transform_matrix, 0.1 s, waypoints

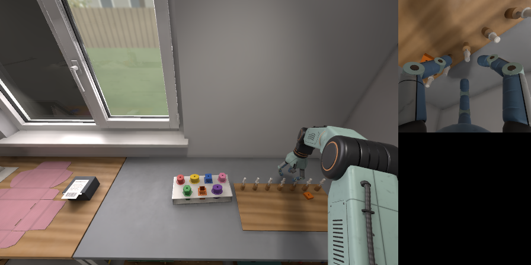R 593 -240 154, 2 0 -100, 91 41 2, 50, tips 0 -33 146, 29 17 147, -29 16 147. Base. Camera 57 213 799, 81 3 -58, 4 -100 0
matrix: -0.408 0.913 0.021 0.593 0.913 0.408 0.000 -0.240 -0.009 0.019 -1.000 0.154; gripper: 0.050; thumb: 0.000 -0.033 0.146; index: 0.029 0.017 0.147; middle: -0.029 0.016 0.147
base: 0.000 0.000 0.000

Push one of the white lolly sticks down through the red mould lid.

matrix: -0.427 0.904 0.025 0.599 0.904 0.427 -0.009 -0.300 -0.019 0.019 -1.000 0.141; gripper: 0.051; index: 0.028 0.017 0.147
base: 0.000 0.000 -0.001
